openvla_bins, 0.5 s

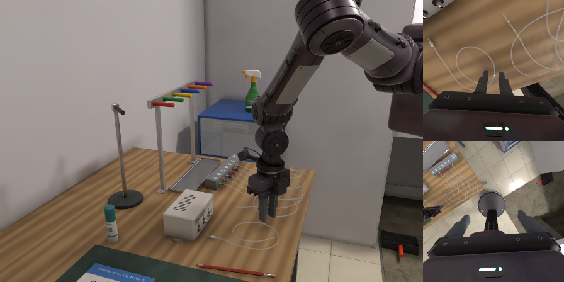R 426 -368 1147, 2 94 34, 74 -25 63, 110. L 147 192 936, 1 94 34, 77 -23 60, 24. Base. Camera 1402, -2 -94 -34

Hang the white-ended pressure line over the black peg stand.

128 128 128 128 128 128 255 131 130 130 128 130 129 55 128 128 128
